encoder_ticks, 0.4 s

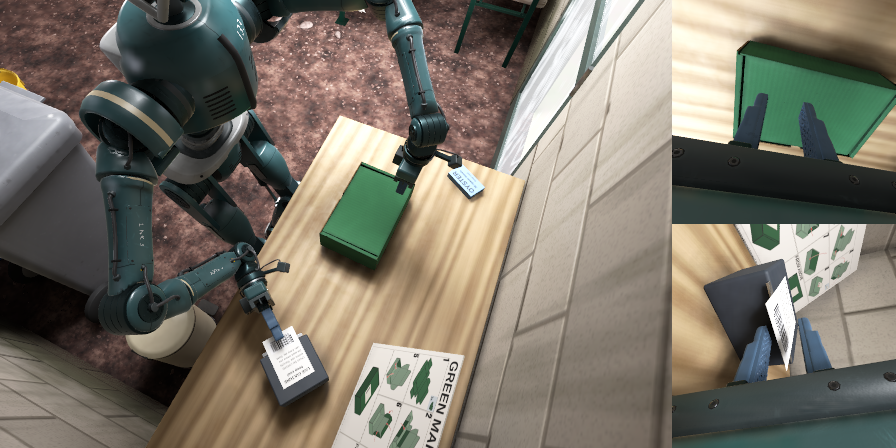R joints 61 57 -128 115 -26 -106 49, 400 -391 881, 81 -57 -14, 11 -9 99, 30. L joints 104 11 -123 71 118 -70 48, 523 61 968, -7 0 -100, -4 -100 0, 34. Torso joints 445. Base. Camera 586 -478 1783, -19 40 -90, 91 42 0
2747,2701,590,3355,1752,841,2606,30,3232,2168,647,2860,3393,1255,2598,34,445,0,0,2048

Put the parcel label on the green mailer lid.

2747,2700,589,3356,1752,841,2606,0,3232,2168,647,2861,3393,1256,2598,34,445,0,0,2048
